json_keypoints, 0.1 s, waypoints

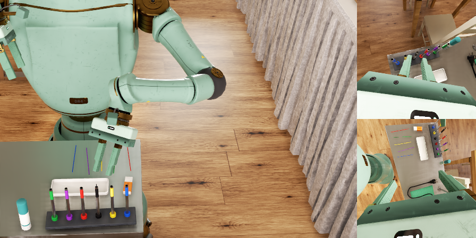R 366 -134 306, 29 33 -90, 95 0 30, 110. L 601 99 153, 56 -29 -78, -44 -90 1, 26. Camera 1615 172 1098, -79 9 -61, 8 100 4
{"right": {"points": [331.0, -173.5, 414.2, 303.6, -134.3, 286.4, 427.5, -134.5, 325.9]}, "left": {"points": [533.7, 133.3, 246.5, 591.2, 78.5, 153.7, 611.3, 119.6, 153.2]}}

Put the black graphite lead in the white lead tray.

{"right": {"points": [330.9, -173.5, 414.3, 303.5, -134.3, 286.4, 427.4, -134.5, 326.0]}, "left": {"points": [537.8, 131.2, 243.0, 595.9, 77.7, 150.1, 614.7, 116.1, 149.6]}}
